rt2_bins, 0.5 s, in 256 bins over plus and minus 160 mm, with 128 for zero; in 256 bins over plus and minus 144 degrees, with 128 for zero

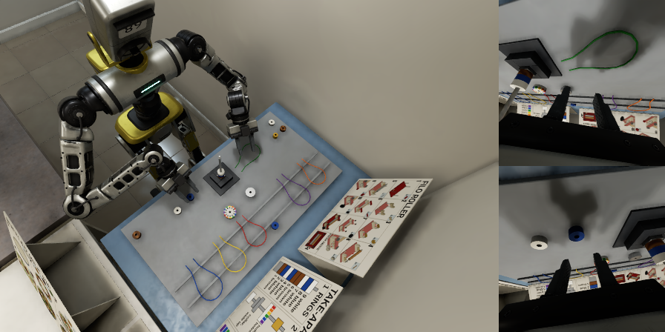R 395 -117 73, 63 8 -77, -12 99 1, 42. L 417 161 100, 56 -25 -79, 41 91 0, 42. Base. Camera 734 -232 984, -26 35 -90, 72 69 6

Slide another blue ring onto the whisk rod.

0 110 126 125 128 128 123 159 143 230 114 128 128 154 157 128 128 128
